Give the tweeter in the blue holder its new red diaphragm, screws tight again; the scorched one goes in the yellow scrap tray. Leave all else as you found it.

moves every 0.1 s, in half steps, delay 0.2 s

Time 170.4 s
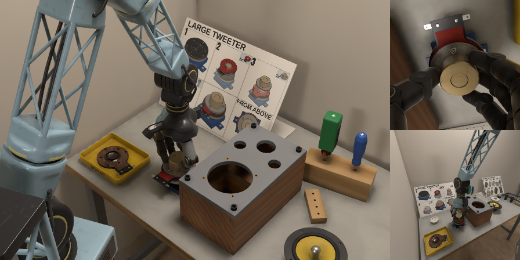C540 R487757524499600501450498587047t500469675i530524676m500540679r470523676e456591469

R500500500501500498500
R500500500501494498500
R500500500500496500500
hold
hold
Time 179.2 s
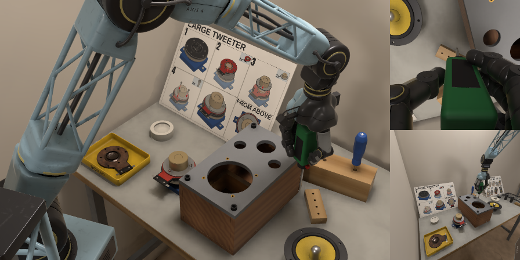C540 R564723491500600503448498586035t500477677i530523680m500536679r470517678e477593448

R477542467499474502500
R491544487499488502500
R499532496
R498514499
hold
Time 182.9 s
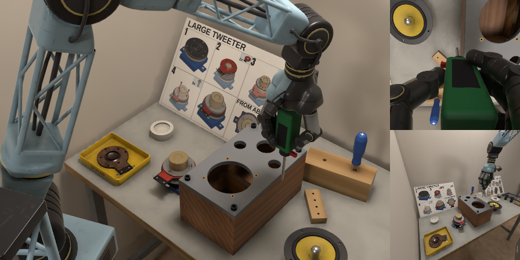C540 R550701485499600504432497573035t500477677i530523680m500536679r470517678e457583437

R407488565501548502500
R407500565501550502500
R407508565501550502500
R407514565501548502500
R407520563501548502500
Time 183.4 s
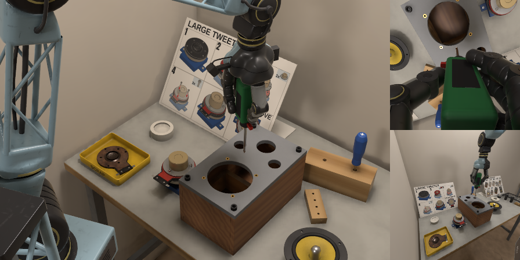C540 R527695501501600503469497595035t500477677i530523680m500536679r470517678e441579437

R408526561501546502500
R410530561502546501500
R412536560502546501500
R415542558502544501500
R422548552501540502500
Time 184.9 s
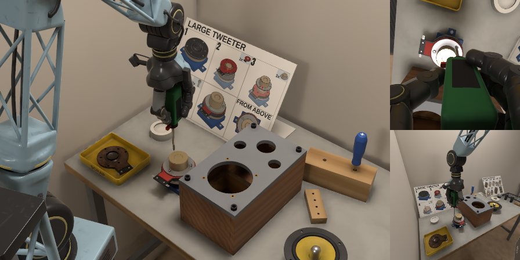C540 R482722532503600502548497588035t500477677i530523680m500536679r470517678e439581450

R502502501
R506504500
R506508500
R504508499
R502508501
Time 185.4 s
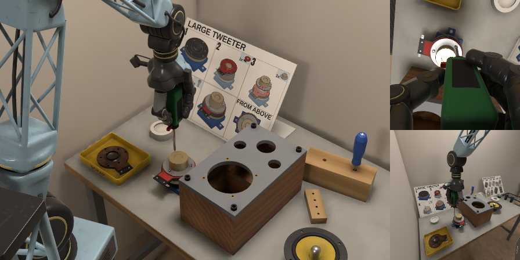C540 R483723532503600503547497588035t500477677i530523680m500536679r470517678e440581450

R500506500
hold
R500500500
R500502500
R498502499
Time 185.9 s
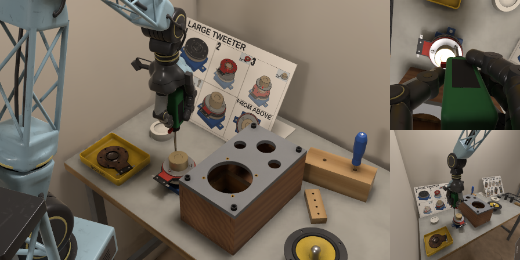C540 R483725532503600503547497588035t500477677i530523680m500536679r470517678e441582451

hold
R496498499
R496500499
hold
hold
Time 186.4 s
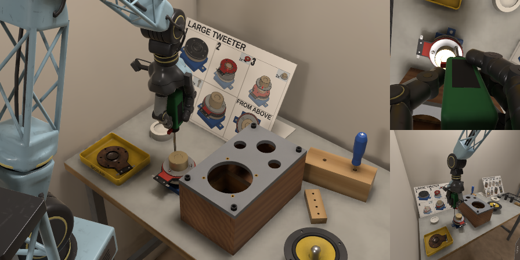C540 R483726532503600503547497588035t500477677i530523680m500536679r470517678e441582452

hold
R501500498498500499500
R501504498
R500508500
R501512498
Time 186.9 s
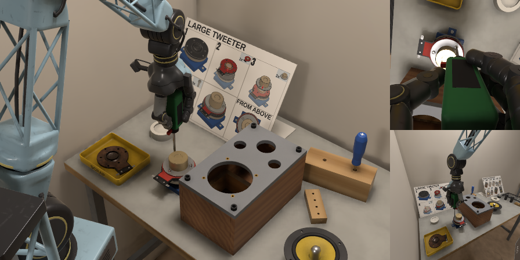C540 R483726531503600502547497588035t500477677i530523680m500536679r470517678e441582452

hold
hold
hold
hold
hold
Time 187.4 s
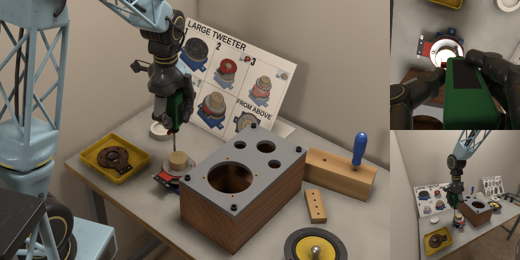C540 R483726531503600502547497588035t500478677i530523680m500537679r470517678e441582452

hold
hold
hold
R498510499
hold
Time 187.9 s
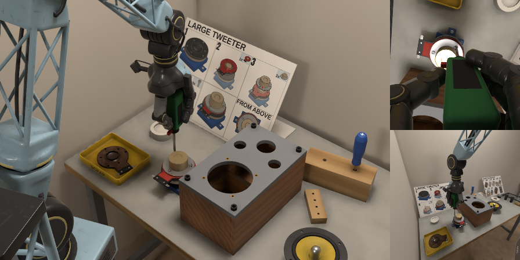C540 R483726531503600502547497588035t500478677i530523680m500537679r470517678e441582452

hold
R501510498
hold
R501510498
hold
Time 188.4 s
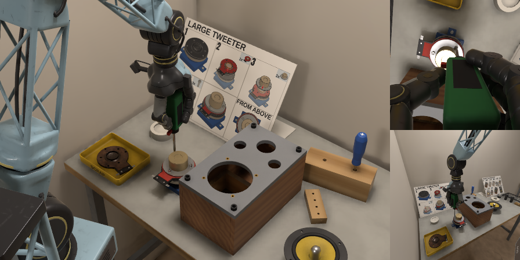C540 R483727531503600502547497588035t500478677i530523680m500537679r470517678e441582452

hold
R500512500
hold
R501510498
hold
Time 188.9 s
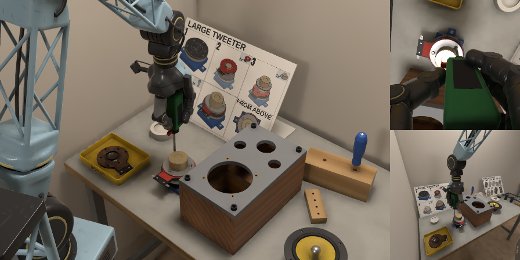C540 R483727531503600502547497588035t500478677i530523680m500537679r470517678e442582452

hold
hold
R498510499
hold
hold
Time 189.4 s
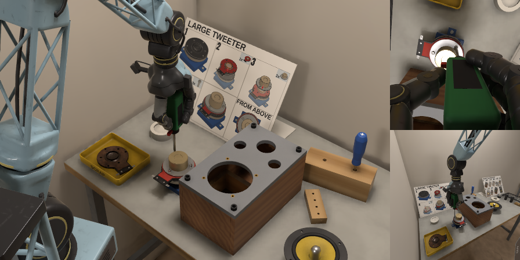C540 R483727531503600502547497588035t500478677i530523680m500537679r470517678e442582452

R501510498
hold
R501512498
hold
R501510498
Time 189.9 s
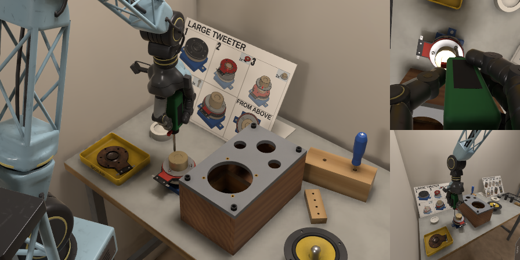C540 R483727531503600502547497588035t500478677i530523680m500537679r470517678e442582453

hold
hold
R499510498
hold
hold
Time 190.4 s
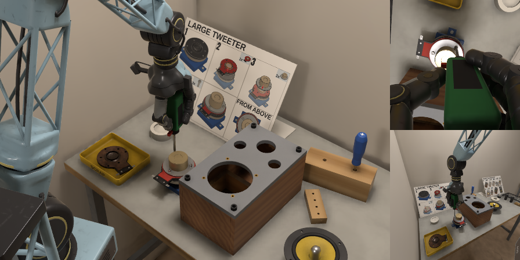C540 R483727531503600502547497588035t500479676i530522679m500537679r470517678e442582453

R500510500
hold
R500512500
hold
hold
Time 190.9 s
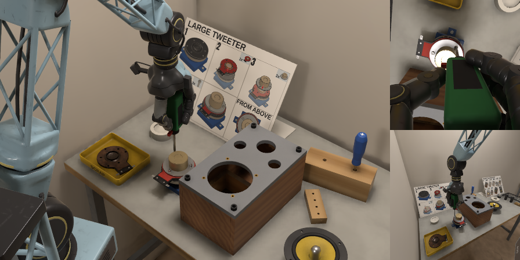C540 R483728531503600502547497588035t500479676i530522679m500537679r470517678e442582453

R500510500
hold
hold
hold
hold
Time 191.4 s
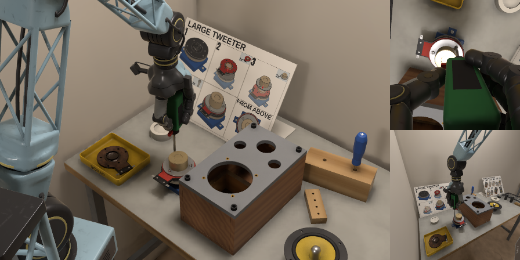C540 R483728531503600502546497589035t500479676i530522679m500537679r470517678e442582453

hold
R499504498500500500500
R501500498500494500500
R501498498498492499500
R500496500498494499500
R500494500500496500500
R501492498500496500500r500500501
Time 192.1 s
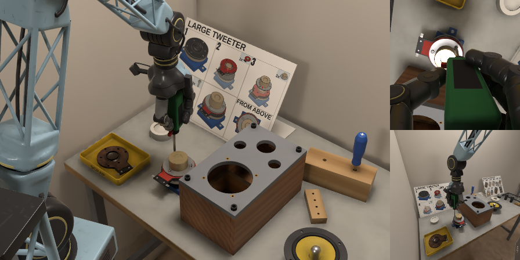C540 R483727531503600502541497591035t500478677i530522679m500537679r470516678e442582452

R501490498
R500488500r500501501
R496486501502510501500
R488484497502516499500r500501500
R470488488501512498500
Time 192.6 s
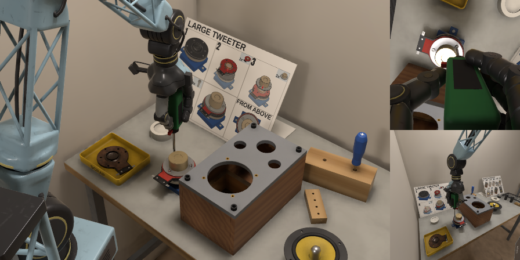C540 R483726531503600502538497592036t500478677i530522679m500537679r470516679e441582452

R455494476500506500500
R461498459
R479498445
R504498443500500500500
R522498454
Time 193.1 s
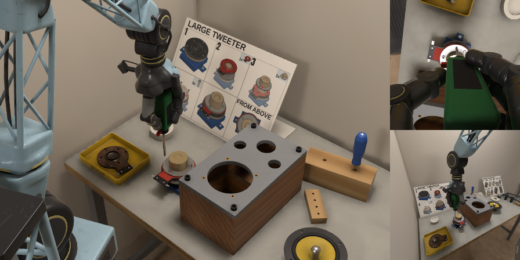C540 R475724526504600502546496589036t500478677i530522679m500537679r470517679e435579446

R524504473
R516508488
hold
R502500499
hold
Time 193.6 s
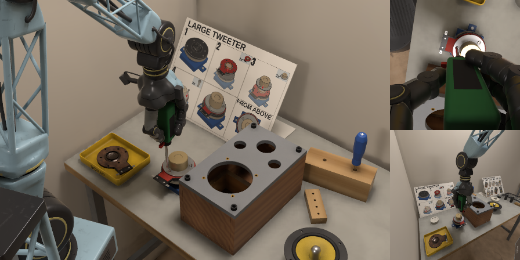C540 R478725516504600502546496589035t500478677i530522679m500537679r470517679e432578441

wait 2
R500502500501500498500
R502508501
R502512501501500498500
R502512499
R501512498
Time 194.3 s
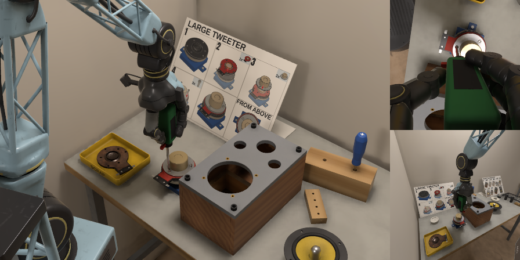C540 R479726516505600502546496589035t500479677i530522679m500537679r470517679e433578441

hold
hold
R500510500
hold
hold
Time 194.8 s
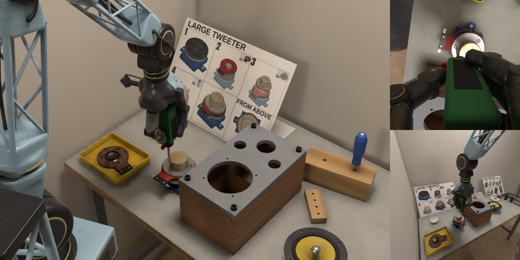C540 R479726516505600503546495588035t500479676i530522679m500538679r470517679e433578441

hold
hold
hold
R499510498
hold
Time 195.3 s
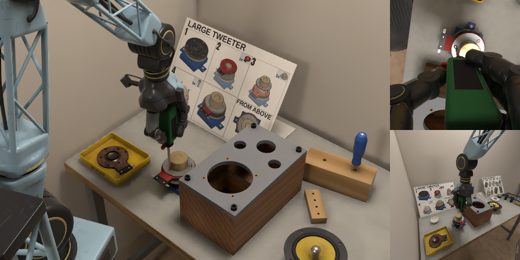C540 R479726516505600503546495588035t500479676i530522679m500538679r470517679e433579442

hold
hold
R501510498
hold
hold
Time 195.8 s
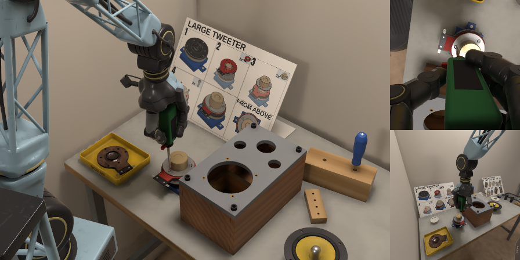C540 R479726516505600503546495588035t500479676i530522679m500538679r470517679e433578442

R500510500
hold
hold
R501510498
hold
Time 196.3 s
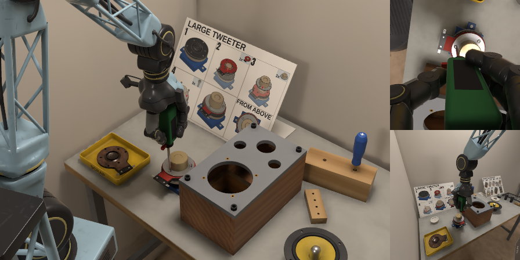C540 R479727516505600503546495588035t500479676i530522679m500538679r470517679e433579442

R500510500
hold
hold
R501510498
hold
